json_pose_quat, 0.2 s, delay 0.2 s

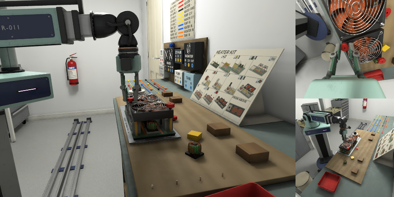R 396 349 126, 0 0 -100, 87 49 0, 22. Base. Camera 829 -141 276, -58 78 -24, 81 59 -3
{"arm": {"position": [0.396, 0.349, 0.126], "rotation": [0.001, -0.506, -0.863, 0.001], "gripper": 0.022}, "base": [0.000, 0.000, 0.000]}

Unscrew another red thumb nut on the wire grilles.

{"arm": {"rotation": [0.000, 0.050, -0.999, 0.001], "gripper": 0.018}}
